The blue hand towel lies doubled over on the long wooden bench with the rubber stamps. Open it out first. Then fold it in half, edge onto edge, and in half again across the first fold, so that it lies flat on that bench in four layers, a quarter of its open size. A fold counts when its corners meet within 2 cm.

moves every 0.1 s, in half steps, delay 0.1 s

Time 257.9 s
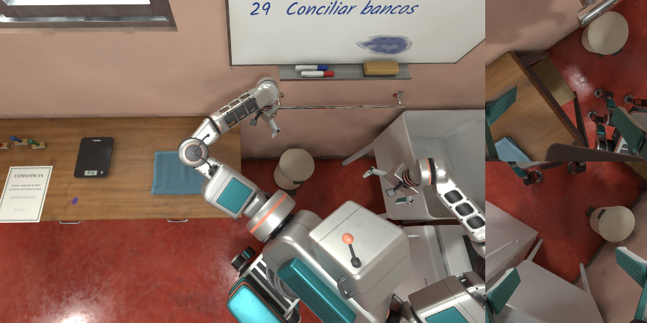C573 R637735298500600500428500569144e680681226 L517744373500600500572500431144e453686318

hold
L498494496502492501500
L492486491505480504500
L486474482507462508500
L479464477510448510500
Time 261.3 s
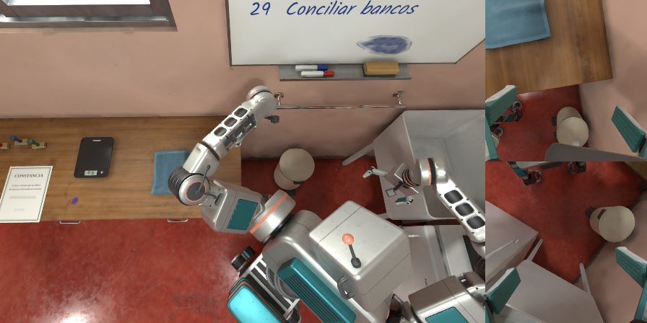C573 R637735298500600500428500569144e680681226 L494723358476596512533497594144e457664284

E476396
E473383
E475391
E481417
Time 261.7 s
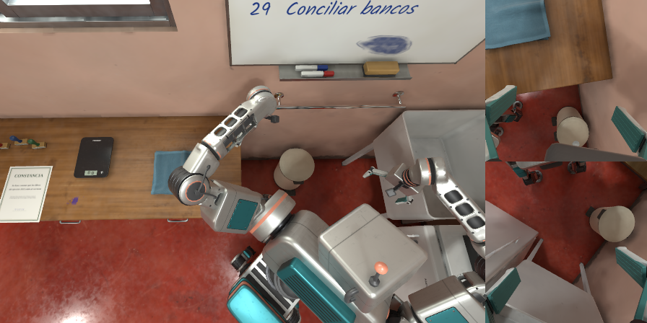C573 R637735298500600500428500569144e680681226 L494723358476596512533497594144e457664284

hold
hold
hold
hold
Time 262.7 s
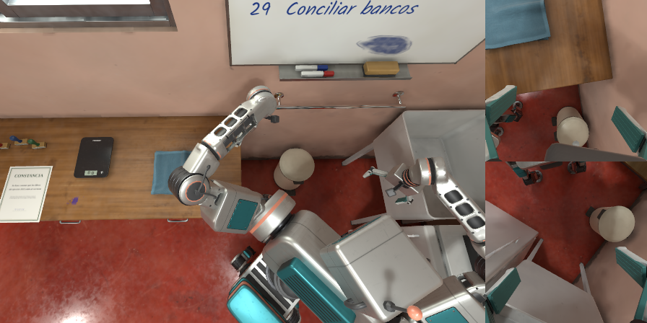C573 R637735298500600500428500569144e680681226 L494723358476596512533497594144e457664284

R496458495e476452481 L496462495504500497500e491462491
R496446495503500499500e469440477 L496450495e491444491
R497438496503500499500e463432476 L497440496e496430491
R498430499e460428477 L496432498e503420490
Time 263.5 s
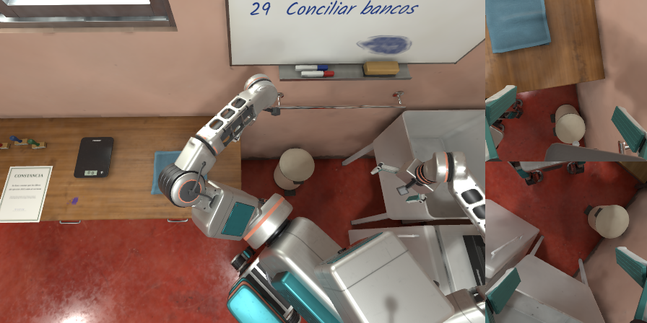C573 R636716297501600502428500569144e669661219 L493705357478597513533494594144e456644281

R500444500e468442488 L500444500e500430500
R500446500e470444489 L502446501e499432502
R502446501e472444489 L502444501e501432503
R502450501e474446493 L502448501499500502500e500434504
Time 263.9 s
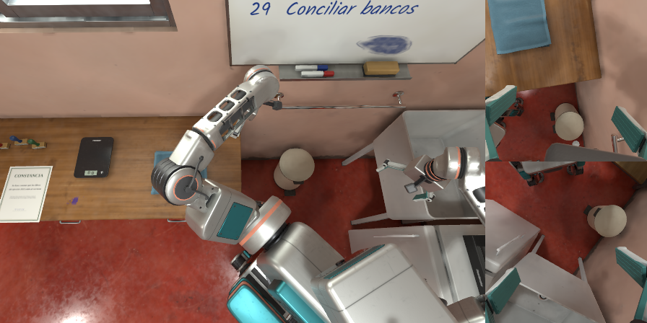C573 R636708297501600501428500569144e665654217 L493697357478597513533494594144e456635281

R502448501500500500500e474446493 L501446503e503434504
R502452501e478448495 L502448501e503436504
R501448503e477448497 L503446504e504436502
R501450503e481448497 L504448502e501438503
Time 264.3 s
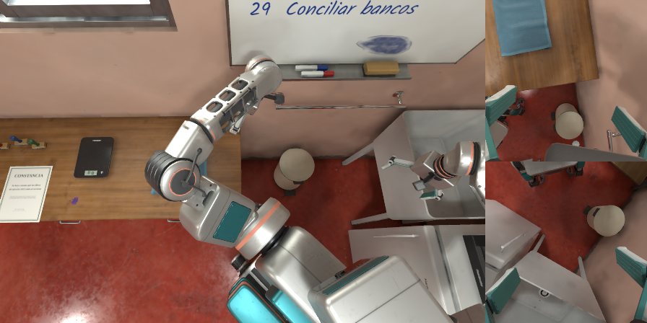C573 R637699297501600501428500569144e660643216 L493688357477596513533495594144e457622282

R501450503499500502500e483448498 L501446503e503438504
R504450502e485448499 L502448501e502438505
R504450502e488448501 L501448503499500502500e502438505
R502448501e489446499 L504448502e503438506
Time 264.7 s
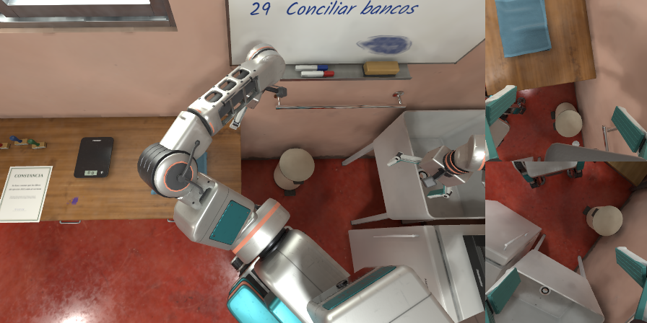C573 R637691297501600501428500569144e658637216 L493680358477596513533495594144e457615282

R502450501e491448500 L504446502e504440505
R501452503e493450501 L502450501e503442504
R502454501e495450502 L502450501e501444503
R502454501499500502500e496450503 L501450503e501444503
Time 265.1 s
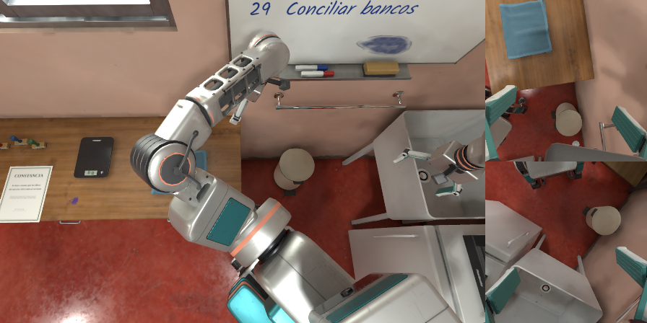C573 R637683298500600501428500569144e656628216 L494672358476596512533496594144e458605283

R500452500e499450502 L502450501e500446504
R500456500e501452503 L502456501e499448506
R500464500e504458502 L500466500e496456507
R500478500e504472502 L500478500e497470505
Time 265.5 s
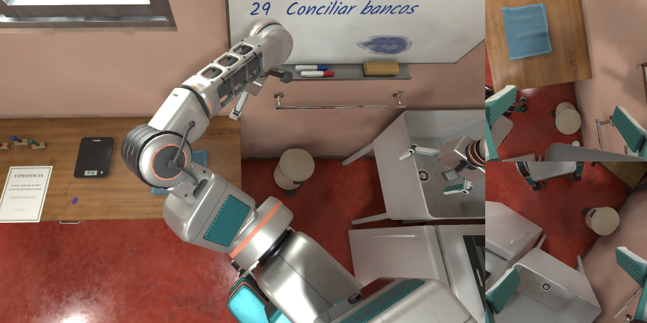C573 R637676298500600500428500569144e656620216 L494664358476596512533496594144e458596283

hold
R500496500
hold
hold
L500498500499502502500
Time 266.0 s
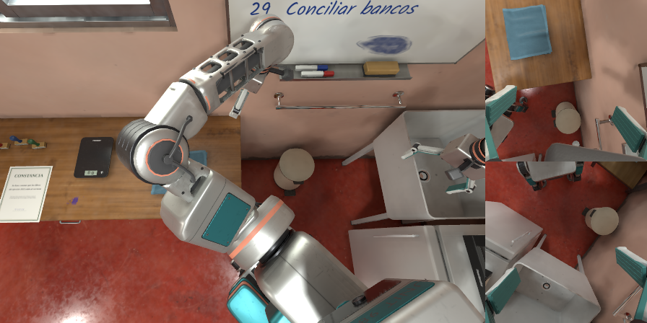C573 R637674298500600500428500569144e657617216 L494662358476596512533496594144e457593284

L502500501497502501500
L505506503497504501500
L512514504496506500500e499508520
L517524507495510502500e495514531
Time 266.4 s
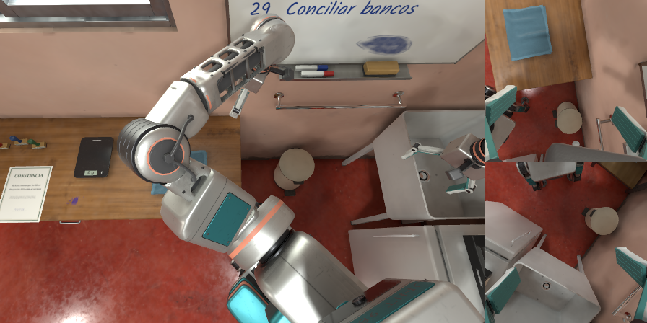C573 R637674298500600500428500569144e657617216 L494663358476596512534497594144e458593284

L523532508492514502500e495520543
L529540509492516502500e495526552
L536548510490518502500e494534558
L538554509488522501500e492542566
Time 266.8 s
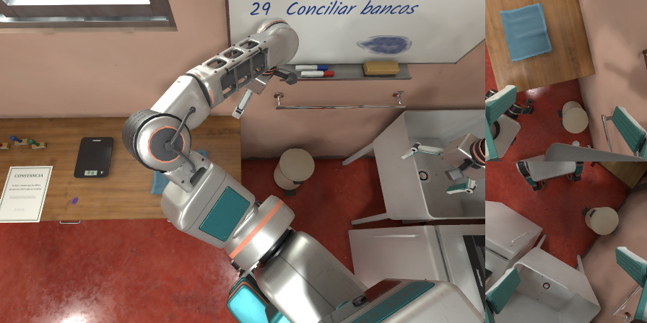C573 R637674298500600500428500569144e657616216 L499669360476597509542502591144e457597293

L543562509488524501500e491550572
L546568507488526498500e489558576
L549574506486526497500e489568580
L550578504487528495500e486578581
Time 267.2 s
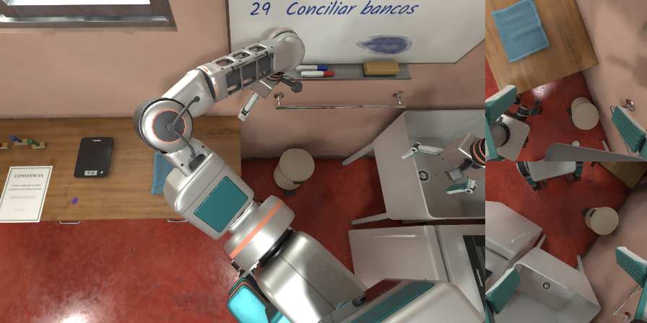C573 R637674298500600500428500569144e657617216 L505678361476597506553507585144e456602302

L548580503486528492500e484590582
L546584502487526491500e481600578
L545586501488524489500e479608573
L541588499490522485500e476620567
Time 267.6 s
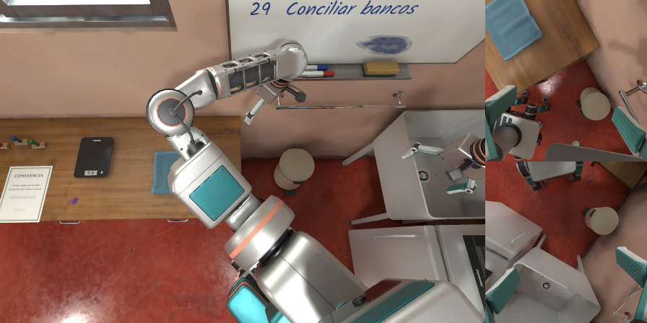C573 R637674298500600500428500569144e657617216 L514692361481598501566512574144e454620318

L538586497491520484500e473626556
L530586495490518481500e468638547
L522586496492514482500e468642535
L513584498492508480500e464650521
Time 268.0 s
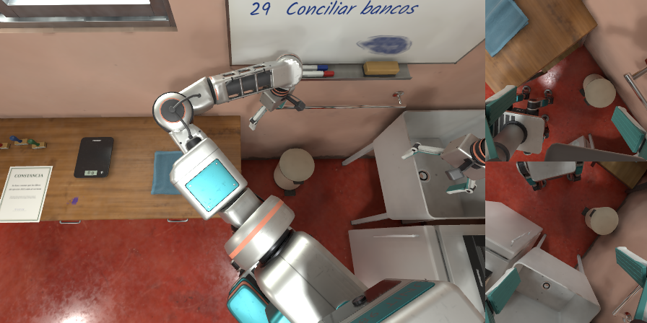C573 R637674298500600500428500569144e657616216 L519706361490599497575510566144e450640326

L501582498495502479500e461646504
L489580499495498479500e456646490
L478580499497494480500e458644477
L466578500498488483500e460636465
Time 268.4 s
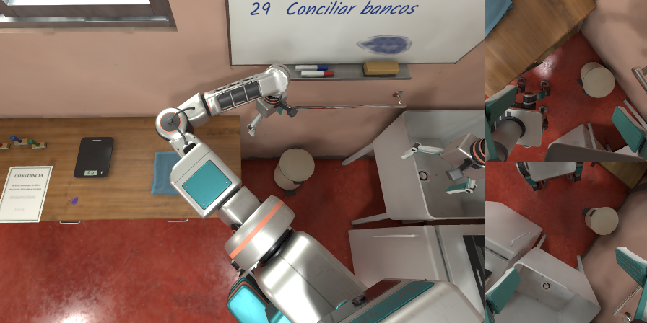C573 R637674298500600500428499569144e657617216 L519718361500600494576504565144e445658327

L450576501499484486500e454632446
L435574499499478488500e455620435
L422570497500476491500e454612424
L411568493501472494500e458600417
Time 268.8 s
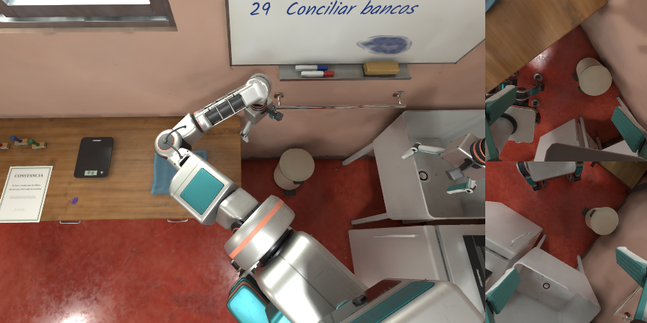C573 R637674298500600500428499569144e657617216 L510731361510599494569498573144e436684317

L401564490501470498500e457590407
L392560486502468501500e462576405
L384556479501468503500e464562402
L382552476502468505500
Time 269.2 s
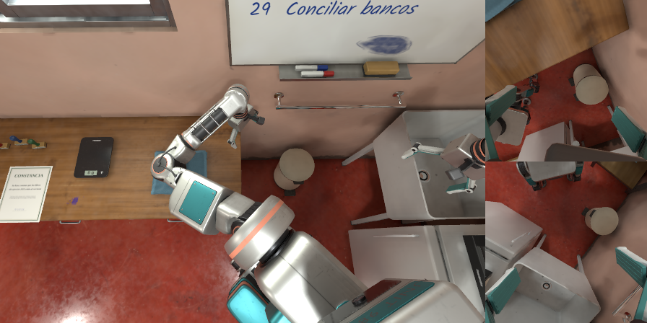C573 R637674298500600500428499569144e657617216 L493741359512599497555496583144e430698301

L380546470501468507500
L382540467502470510500
L385534464501472512500
L391528462500474513500
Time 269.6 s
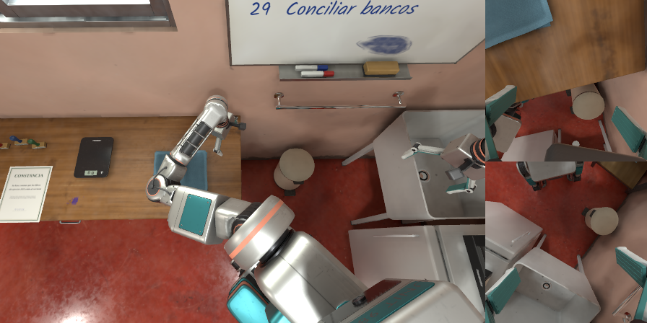C573 R637674298500600500428500569144e657617216 L474748354509600499540497592144e425705285

L403522462501476512500e485514426
L413518463501478512500e488512433
L425514467500480509500e492510443
L436510471500484509500e494502456
